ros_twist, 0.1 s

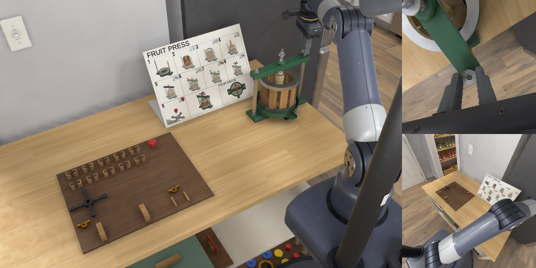R 637 -261 243, 1 -1 -100, 96 -27 1, 22. Base. Camera -347 664 1041, 66 -32 -68, -47 -88 -4

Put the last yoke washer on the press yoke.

twist: {linear: {x: 0.001, y: -0.003, z: -0.026}, angular: {x: 0.00, y: 0.00, z: 0.00}}
gripper: {position: 0.016}
cmd_vel: {linear: {x: 0.000, y: 0.000}, angular: {z: 0.00}}
